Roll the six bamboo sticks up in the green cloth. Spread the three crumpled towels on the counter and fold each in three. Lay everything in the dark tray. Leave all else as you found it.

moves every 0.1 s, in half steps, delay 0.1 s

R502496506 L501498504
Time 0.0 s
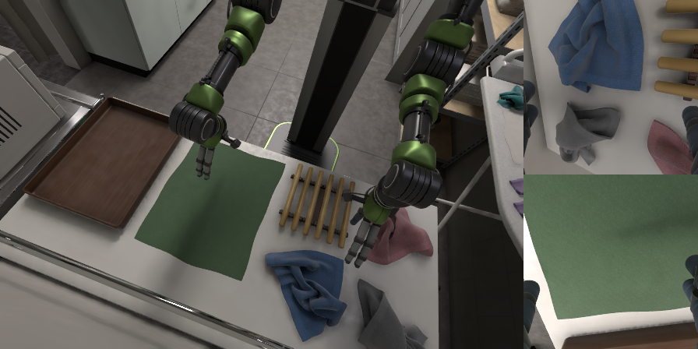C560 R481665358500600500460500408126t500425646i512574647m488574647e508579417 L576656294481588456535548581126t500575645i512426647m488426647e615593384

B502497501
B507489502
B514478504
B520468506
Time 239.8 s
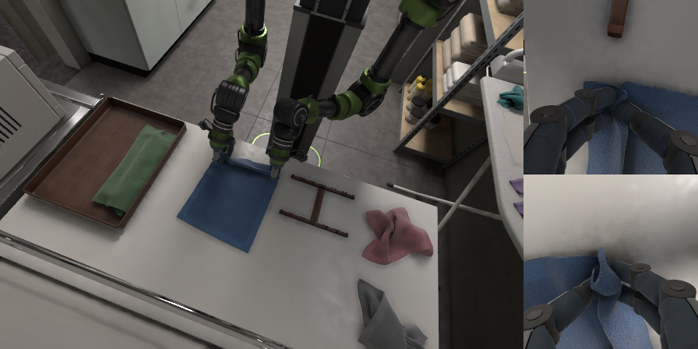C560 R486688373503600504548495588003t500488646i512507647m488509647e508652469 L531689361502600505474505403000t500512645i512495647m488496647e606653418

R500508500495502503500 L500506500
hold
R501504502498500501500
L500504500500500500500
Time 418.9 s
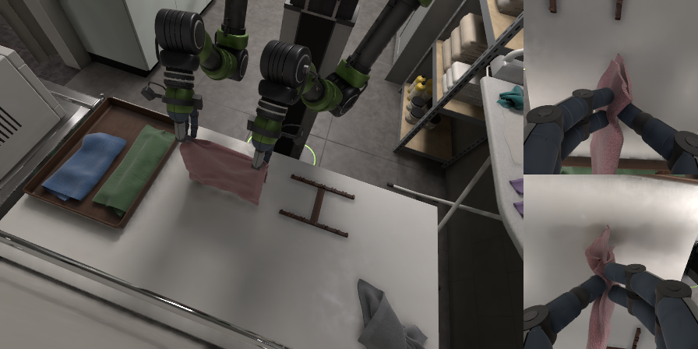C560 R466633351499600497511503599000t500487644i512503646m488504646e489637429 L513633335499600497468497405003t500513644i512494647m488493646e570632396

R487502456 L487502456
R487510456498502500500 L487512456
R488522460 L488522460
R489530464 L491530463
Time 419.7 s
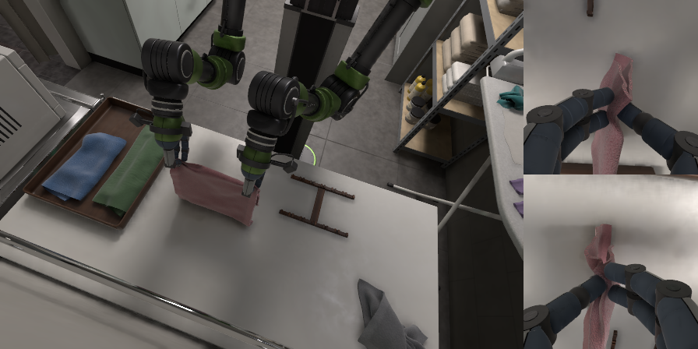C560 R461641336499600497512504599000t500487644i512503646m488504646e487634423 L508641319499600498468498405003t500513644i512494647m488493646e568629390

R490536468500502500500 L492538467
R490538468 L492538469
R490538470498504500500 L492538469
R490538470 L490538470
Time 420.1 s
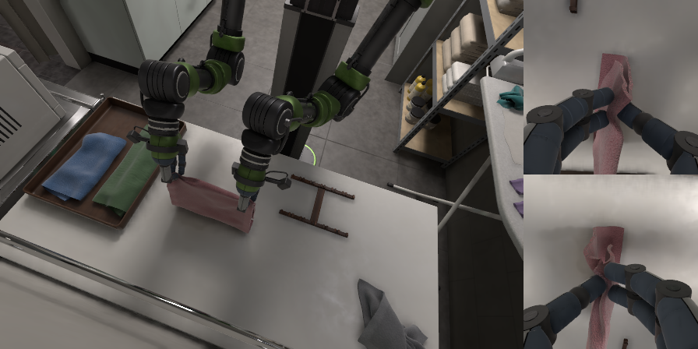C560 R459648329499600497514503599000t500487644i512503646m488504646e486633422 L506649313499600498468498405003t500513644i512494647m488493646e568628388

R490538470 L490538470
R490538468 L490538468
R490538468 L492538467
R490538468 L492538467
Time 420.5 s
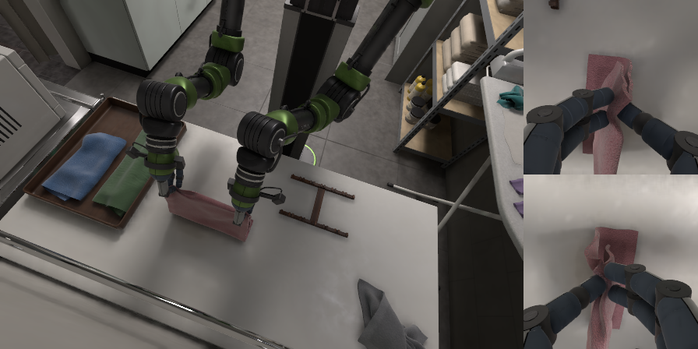C560 R457656324499600497515503599000t500487644i512503646m488504646e485632419 L504656307499600498468498405003t500513644i512494647m488493646e567626385

R490538470 L492538469
R491534471 L491536471
R491532473500502500500 L492532475
R493526479 L495528479
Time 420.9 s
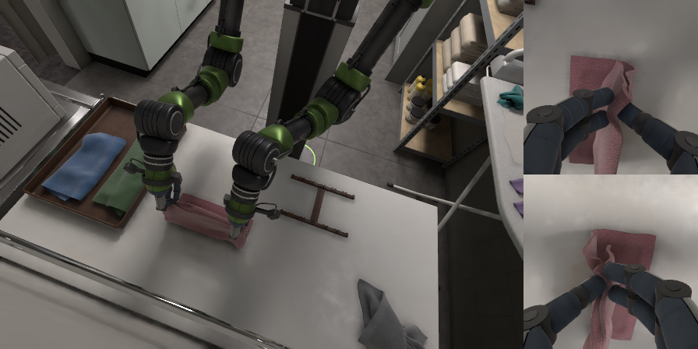C560 R455662318499600497515503599000t500487644i512503646m488504646e484631417 L502663302499600498468498405003t500513644i512494647m488493646e566624383

R496522483 L496522483
R497514488 L498514486
R498510492 L500508492
L501504498
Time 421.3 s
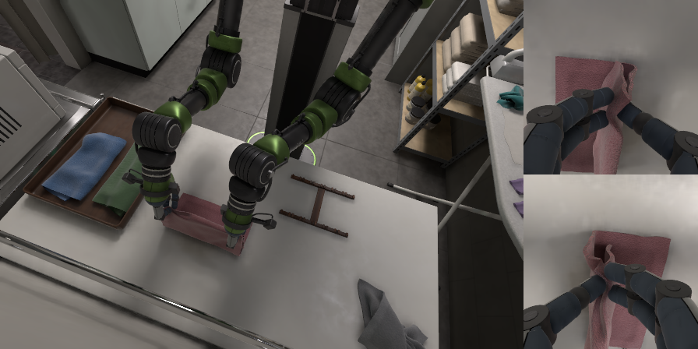C560 R454666315499600497515503599000t500487644i512503646m488504646e484630415 L501666299499600498468497405003t500513644i512494647m488493646e565623381

hold
hold
hold
hold
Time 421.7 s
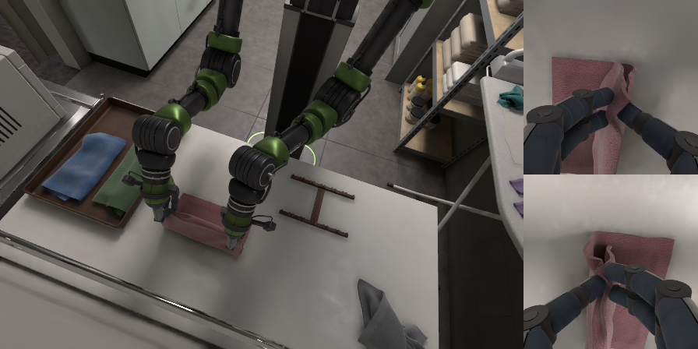C560 R454666315499600497515503599000t500487644i512503646m488504646e484630415 L501666299499600497468497405003t500513644i512494647m488493646e565623381

R503500505498500500500 L503500503498500500500
R504500509496500501500 L504502507496500501500
R506504515492500502500 L506504515492500502500
R507506521488498503500 L507506521489500505500
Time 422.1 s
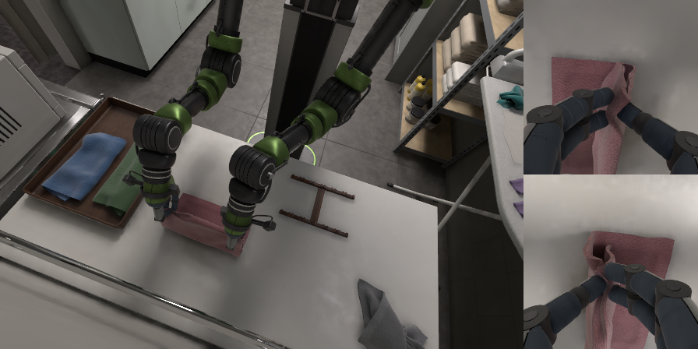C560 R454666316499600496515505599000t500487644i512503646m488504646e484631417 L501667299499600496468496406003t500513644i512494647m488493646e566624383

R509512527484498502500 L510510524485500506500
R510514530482498503500 L511514526483500506500
R512518530478498504500 L511516528479500507500
R509518529476498504500 L509518527477500508500
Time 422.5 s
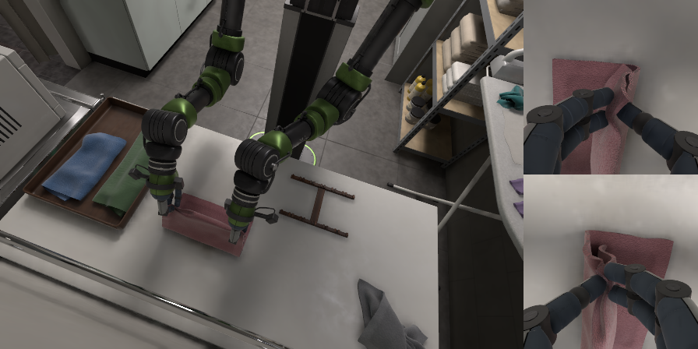C560 R455669320497599486514514598000t500487644i512503646m488504646e487636426 L502669303495599487468486406003t500513644i512494647m488493646e571630390

R509520527474500503500 L510522524475500508500
R508520525474500503500 L510522522475500508500
R508522523472500503500 L510522522473500509500
R507524521472498505500 L508522523473500509500
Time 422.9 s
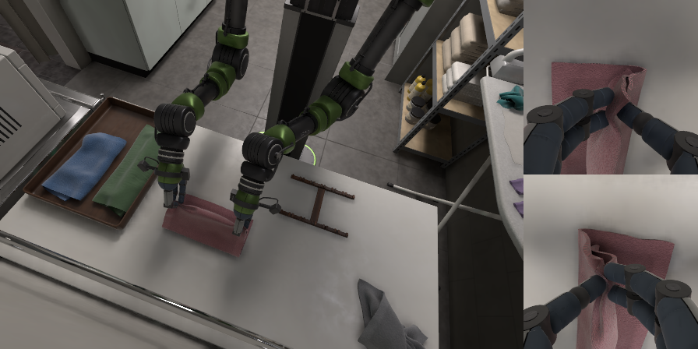C560 R457672324496596471513529595000t500487644i512503646m488503646e491639439 L504673307490596473469471409002t500514644i512495647m488493646e577635399

R508524523472498505500 L509524520473500509500
R510524522474500505500 L508526523475500508500m500509496
R510524524474500503500 L510526522475500508500
R510526522474500503500 L508526523473500509500
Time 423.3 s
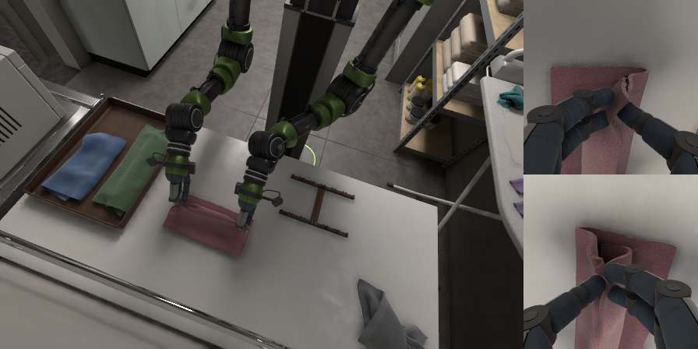C560 R458677327493589454512546588000t500487645i512502646m488503646e495641450 L505677310485589456471454416002t500514644i512495647m488494646e584638406

R508526523472498503500 L508526523473500509500
R510526522472498505500 L510526522475500508500
R510524522474498505500 L509526520477500508500
R507522521476500504500 L507524519479500507500
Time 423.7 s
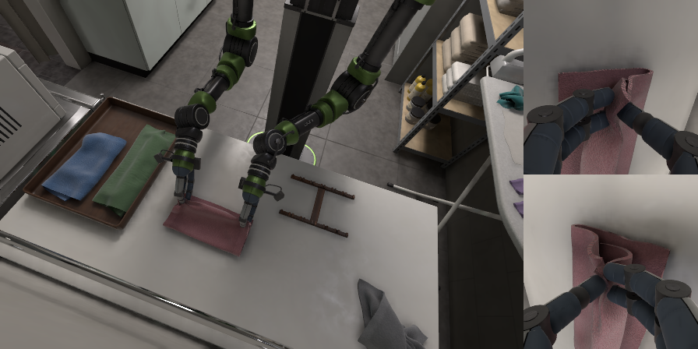C560 R459681330492581442510559580000t500487645i512502646m488503646e498642458 L506681313481581445474442423002t500514644i512495647m488494645e589640412

R504520517480502503500 L506520517481500507500
R503516514484502502500 L505516513485500506500
R502512510488500501500 L504510509489500505500
R502506508492500500500 L501506506493500504500
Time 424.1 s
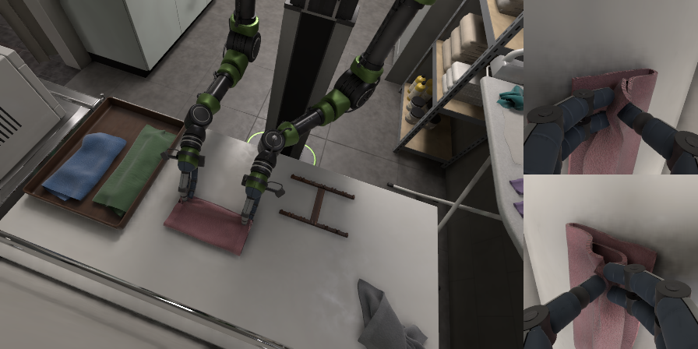C560 R460685333490573433509568573000t500487645i512502646m488503646e500642463 L507685316478574436476432430002t500514644i512495647m488494645e592641415

hold
L503500503498500500500
hold
hold
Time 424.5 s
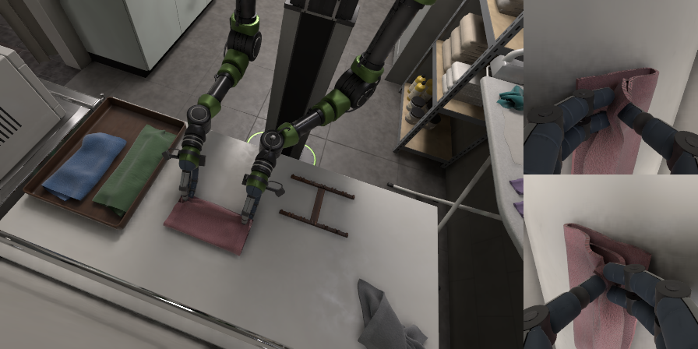C560 R460685334490572431510569571000t500487645i512502646m488503646e500642463 L507686316478572435477431431002t500514644i512495647m488494645e592641415

hold
R502500501498500500500 L500500502498500500500
R503500503 L501500504
R503500505496500501500 L503500505496500501500
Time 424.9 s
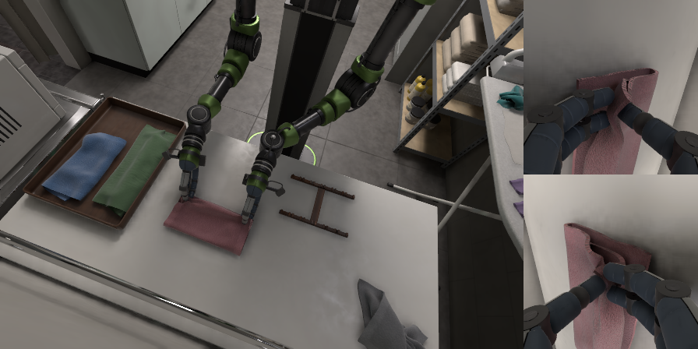C560 R460686334490572431509570571000t500487645i512502646m488503646e500642463 L507686316477572434477431432002t500514644i512495647m488494645e592641415

R504500509494500501500 L504500509494500501500
R504500509494500501500 L504500509492500502500
R504500509494500501500 L504502509
R502498508494500501500 L504500507497500503500
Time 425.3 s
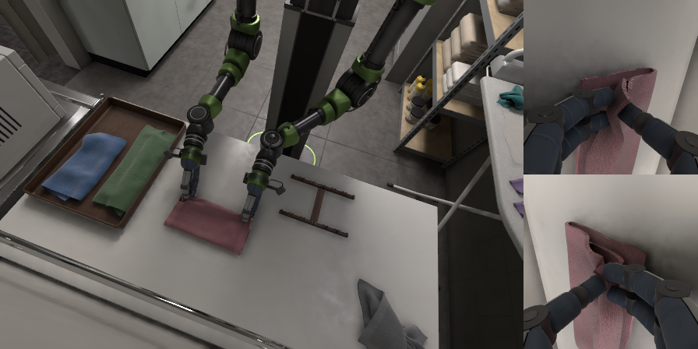C560 R461686335489569429509572569000t500487645i512502646m488503646e501642465 L507686317477569432477428434002t500514644i512495647m488494645e593641416

L503500505497500503500
hold
hold
L500500502
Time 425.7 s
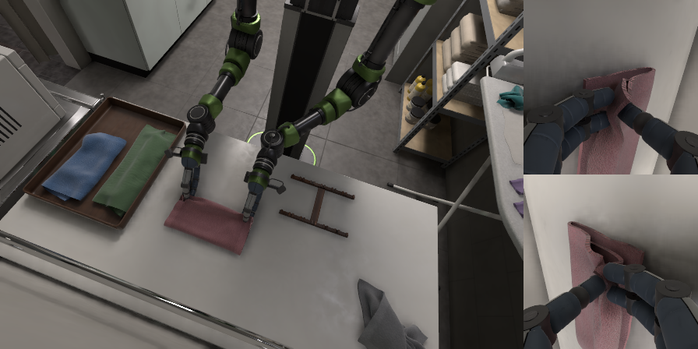C560 R461686336489568428509573568000t500487645i512502646m488503646e501641466 L508686318476568431478427435002t500514644i512495647m488494645e594641417

hold
hold
Rt500513494m500491495 L502496501t500488495
R503496503t500507497i500499498m500498498 Lt500494497i500504497m500502498
Rt500495499i500513500m500513500 L502496501t500505500i500490499m500489500
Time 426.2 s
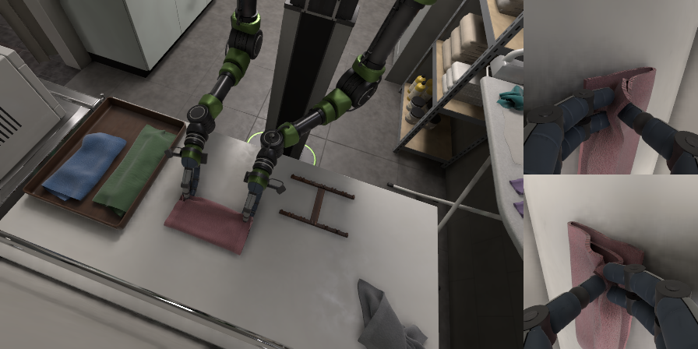C560 R461686336489568428509573568000t500487645i512502646m488503646e501641466 L508686318476568431478427435003t500514644i512495647m488494645e594641417

R503496503t500487501i500523501m500522501 L503496503t500512501i500481500m500481501
R500496502t500485501i500523501m500523501 L501494504t500514502i500480500m500481501
R500494502i500516501m500516501 L501494504
Ri500507500m500507500 L500494502t500505500i500493500m500494500
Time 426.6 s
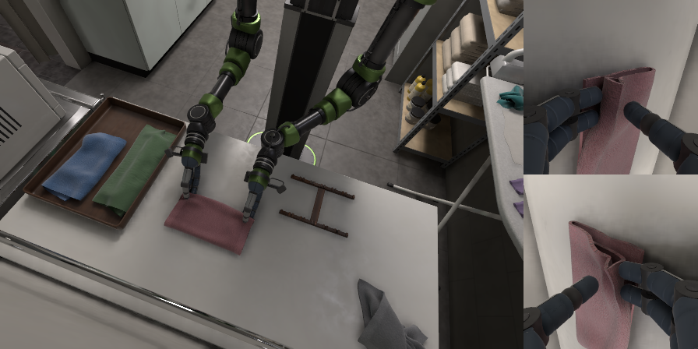C560 R461685336489568428509573568033t500474645i512524646m488524646e501641466 L508685318476568431478427435034t500526645i512476646m488475646e594641417

R503494503t500499500 Lt500501500m500499500
L502496501
R503496503 L503496503
R503496503 L503496505
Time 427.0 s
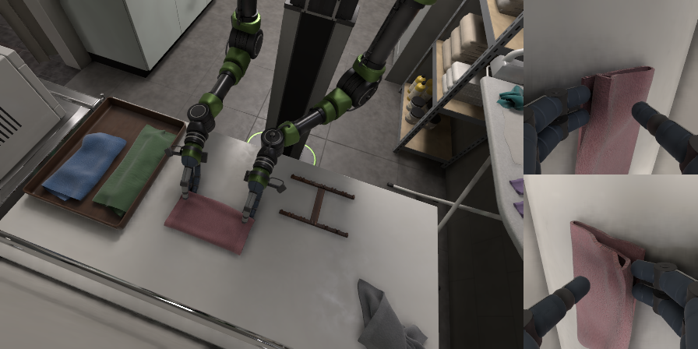C560 R461685336489568428509573568036t500473645i512526646m488526646e501641466 L508685318476568431478427435037t500528645i512474646m488474646e594641417

R504496507 L502496508
R505496513 L505496511502500500500
R506494517502500500500 L506494517
R507490521504500499500 L510492522503500497500
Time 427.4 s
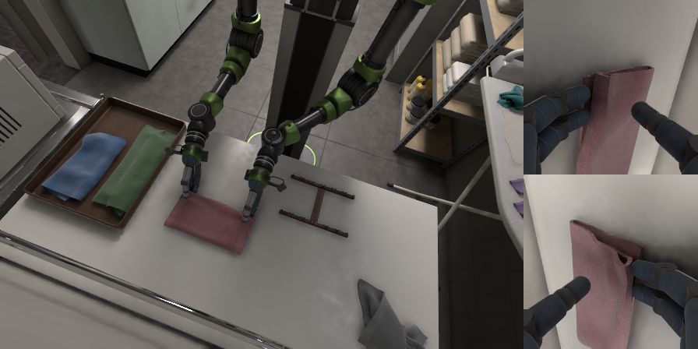C560 R461684337489568428509573568036t500473645i512526646m488526646e502641468 L508684320476569431478427435037t500528645i512474646m488474646e595641418

R508488525506500499500 L509488527505500497500
R511486526508500498500 L509484527507500496500
R511484526510498499500 L508482525510500498500
R510480522512498499500 L510480522512500497500
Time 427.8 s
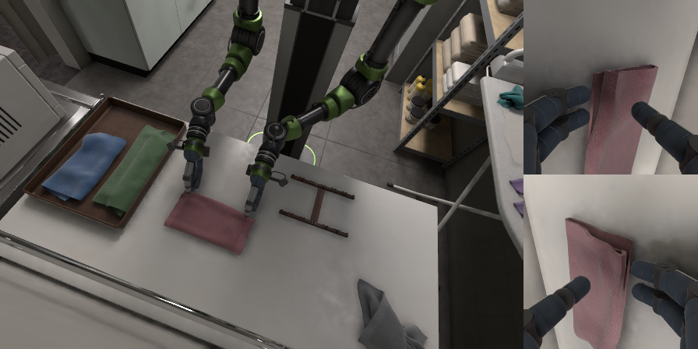C560 R463682342490572431509570571036t500473645i512526646m488526646e504641472 L510682324478572434477431432036t500528645i512474646m488474646e598642420

R508478523514498498500 L509478520514500497500
R507476519516498498500 L507476519515500494500
R504476517518498497500 L506476517515500494500
R504476515516498498500 L505476513515500494500
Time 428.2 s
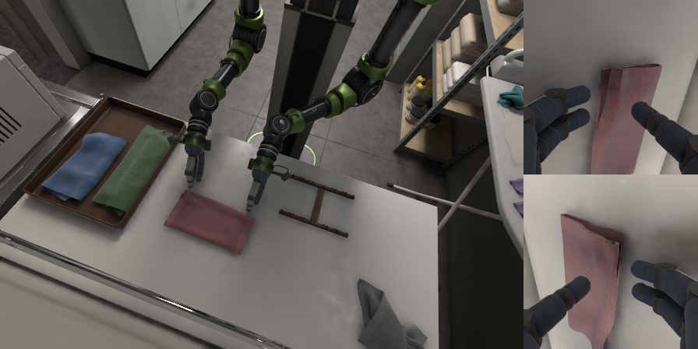C560 R464678345492578438508563577036t500473645i512526646m488526646e504640473 L511679328480578441475437426036t500528645i512474646m488474646e599642421

R503480514516498498500 L505478511514500497500
R502484510512498499500 L502482508512500497500
R501488506 L501488506508500498500
R501492504504500499500 L501492504
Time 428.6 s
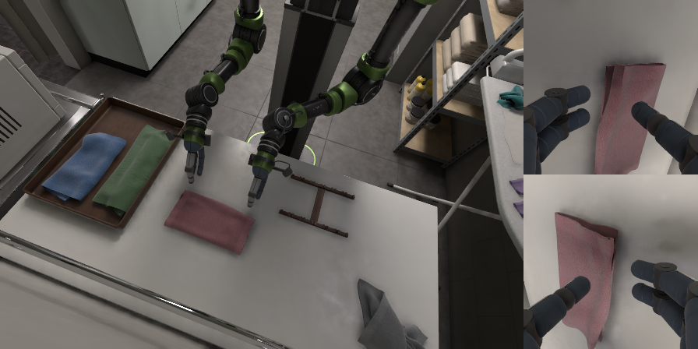C560 R465676347493582444508557582036t500473645i512526646m488526646e504641472 L511676329482583447473444422036t500528645i512474646m488474646e599642420

hold
hold
hold
R500498498502496501500t500495500i500505500m500505500
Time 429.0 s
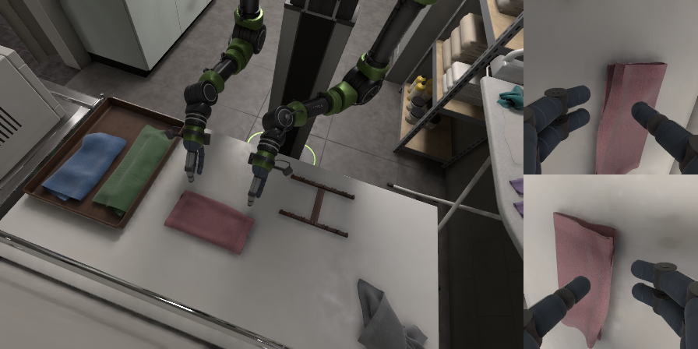C560 R465675347494583444508556582036t500473645i512526646m488526646e504641472 L511675329482583447473444421036t500528645i512474646m488474646e599642420

R500496494504490501500t500487500i500513500m500513500
R498494486508482500500t500487500
R497494480515474500500
R495494474518468499500
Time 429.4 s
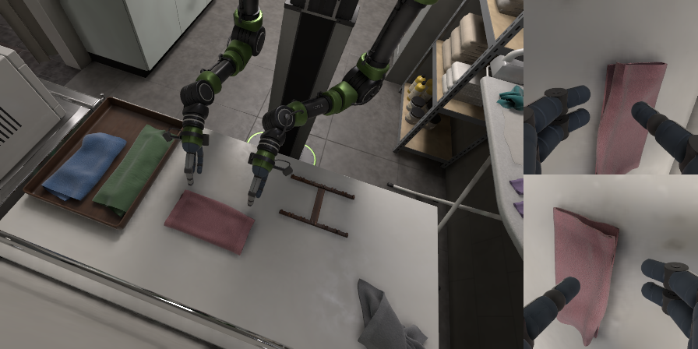C560 R464675345498585448501552585060t500461645i512538646m488538646e502641467 L511675330482583447473444421036t500528645i512474646m488474646e599642420

R495494472521464501500
R494494470519462501500
R496492470519460503500
R496494470520458505500
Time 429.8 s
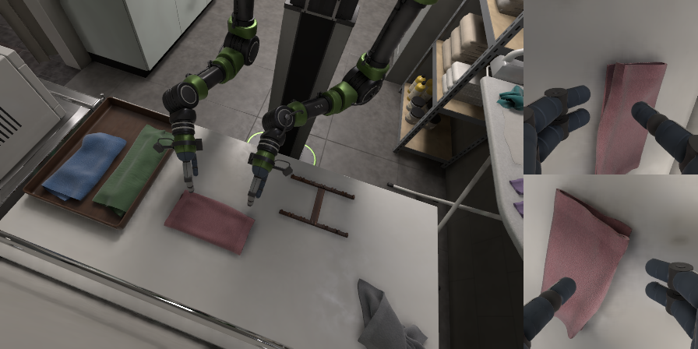C560 R464674339509592461477540589062t500460645i512539646m488539646e496642454 L511675329482583447473444421036t500528645i512474646m488474646e599642420

R498496469520458505500
R498498469518458508500
R500498469517460508500
R500498469515460511500
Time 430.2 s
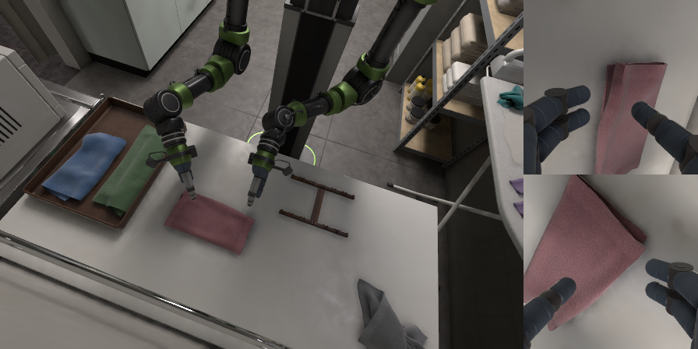C560 R463674334513596475453529584062t500460645i512539646m488539646e488640440 L511675329482583447473444421036t500528645i512474646m488474646e599642420

R502500468515460511500
R503504470513458511500
R503506470514458513500
R505508472514460513500
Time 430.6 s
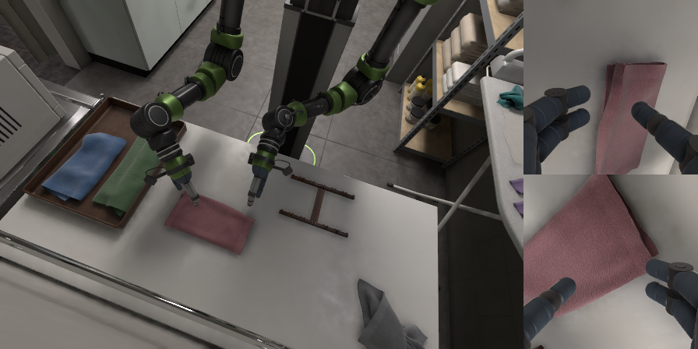C560 R463675328511598486432518571062t500460645i512539646m488539646e483635428 L511675329482583447473444421036t500528645i512474646m488474646e599642420

R505510472514460513500
R505514472514460513500
R505516472512458513500
R506520474510460514500
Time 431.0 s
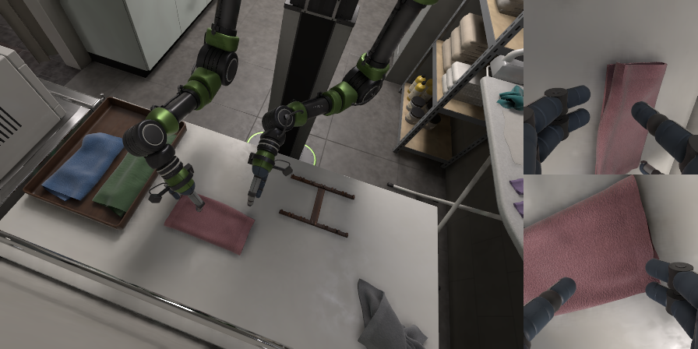C560 R464678323505600496415506553062t500460645i512539646m488539646e480630416 L511675329482583447473444421036t500528645i512474646m488474646e599642420

R504526476507464513500
R504532483507470511500
R501532487504478507500
R502530493501486506500
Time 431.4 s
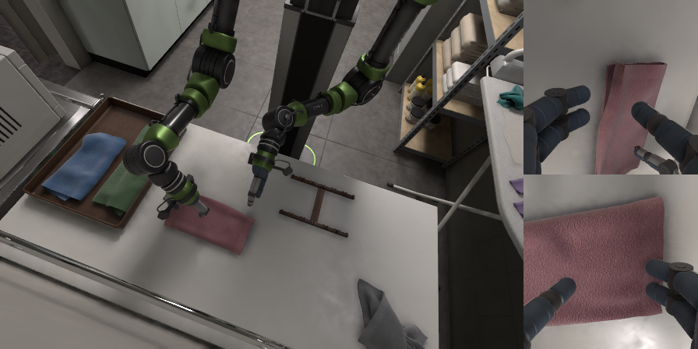C560 R464683320499600500408499538062t500460645i512539646m488539646e479625408 L511675329482583447473444421036t500528645i512474646m488474646e599642420

R501526496501492504500
R501518498
R500512500500498502500
hold
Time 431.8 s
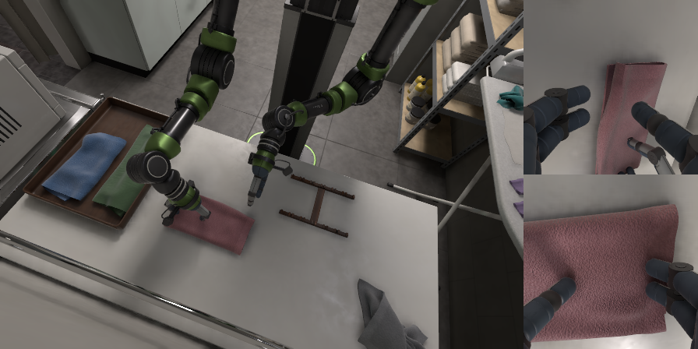C560 R464688320498600501406497534062t500460645i512539646m488539646e479624406 L511675329482583447473444421036t500528645i512474646m488474646e599642420

R500502502
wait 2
R500502502t500500501i500501501
R500504502500498498500
Rm500501501
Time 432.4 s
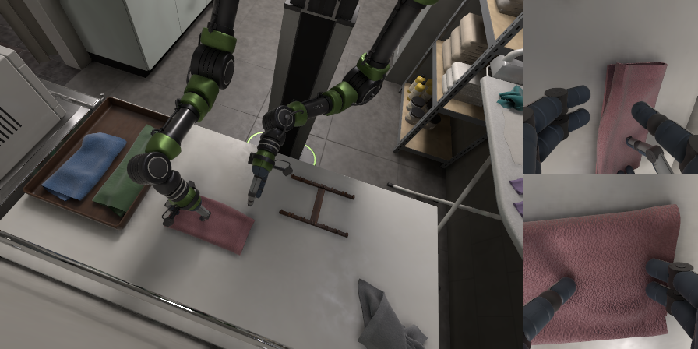C560 R464688320498600501406498534062t500460646i512539647m488539646e479624406 L511675329482583447473444421036t500528645i512474646m488474646e599642420

hold
Ri500501500
Rt500499500m500501500
hold
Rt500504500i500496500m500496500
Rt500505500i500495500m500495500
hold
Rt500505500i500495500m500495500
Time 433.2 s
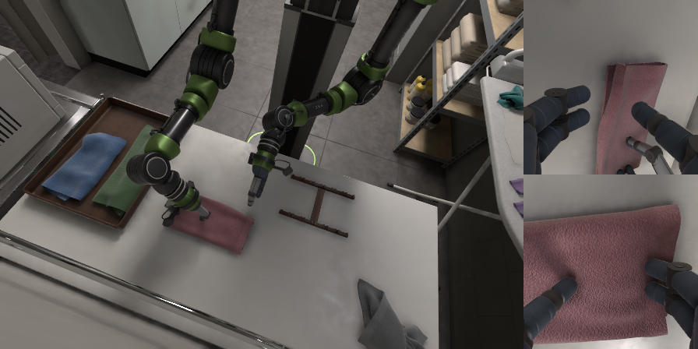C560 R464688319498600500406498534058t500462646i512537647m488537647e479623406 L511675329482583447473444421036t500528645i512474646m488474646e599642420

Rt500505500i500495500m500495500
Rt500505500i500495500m500495500
Rt500506500i500495500m500495500
Rt500506500i500494500m500494500
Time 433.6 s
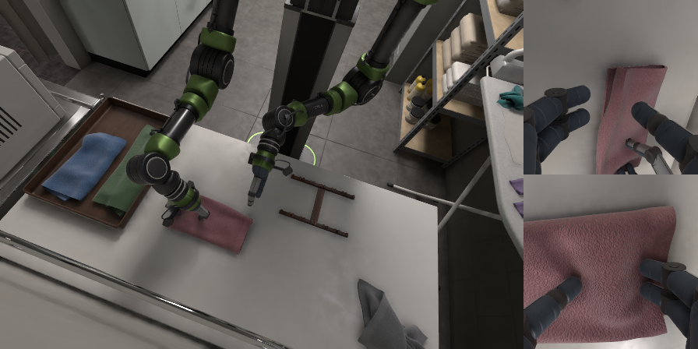C560 R464688319498600500406498534050t500466646i512533647m488533647e479623406 L511675329482583447473444421036t500528645i512474646m488474646e599642420

Rt500506500i500494500m500494500
Rt500506500i500494500m500494500
Rt500506500i500494500m500494500
Rt500506500i500494500m500494500
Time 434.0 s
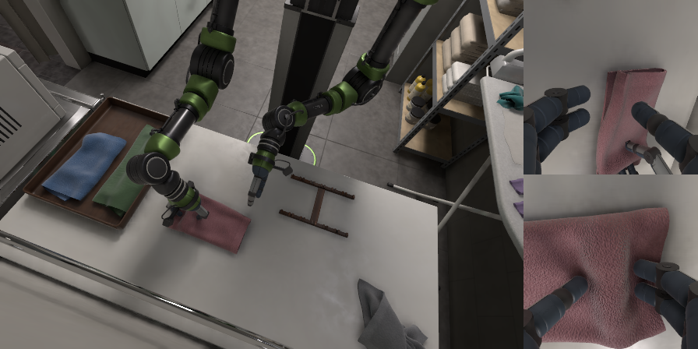C560 R464688319498600500406498534038t500472646i512527647m488527647e479623406 L511675329482583447473444421036t500528645i512474646m488474646e599642420

Rt500506500i500494500m500494500
Rt500507500i500494500m500494500
Rt500507499i500494499m500494499
Rt500507499i500494499m500494499
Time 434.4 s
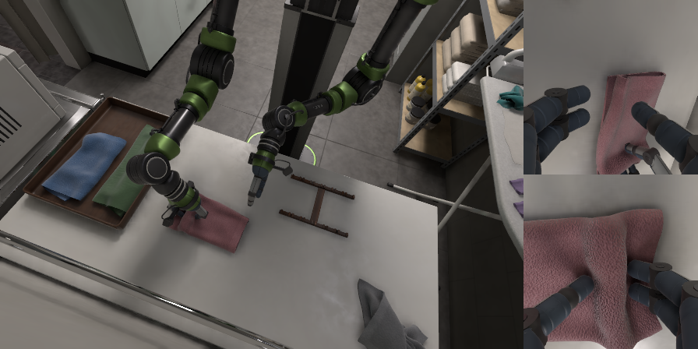C560 R464688319498600500406498534027t500478646i512522647m488522647e479623406 L511675329482583447473444421036t500528645i512474646m488474646e599642420

Rt500507499i500494499m500494499
Rm500495500
Rt500501500i500495500m500495500
Ri500495500m500495500
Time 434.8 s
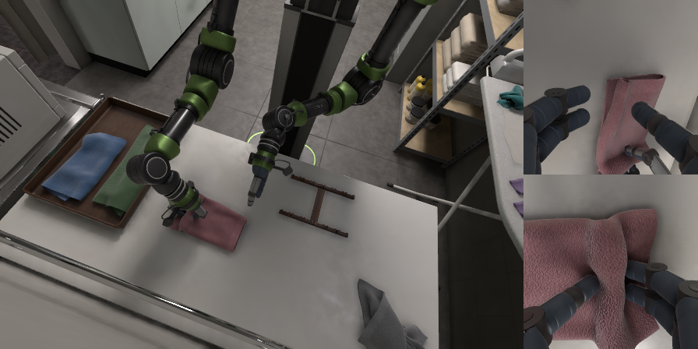C560 R464688319498600500406498534020t500481646i512518647m488517647e479623406 L511675330482583447473444421036t500528645i512474646m488474646e599642420

Ri500494500m500494500
Ri500493499m500494499
Ri500493499m500493499
Ri500492499m500493499
Rm500493499
Ri500497499m500493499
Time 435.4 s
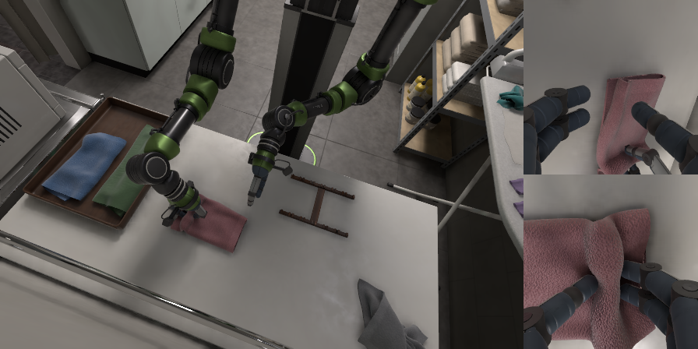C560 R464688319498600500406498534017t500480646i512515648m488513647e478623406 L511675330482583447473444421036t500528645i512474646m488474646e599642420

Rm500493499
Rt500503499i500497499m500497499
Rt500509497i500492497m500493497
Rt500515494i500487495m500488494
Rt500520492i500483494m500485493
Ri500485494
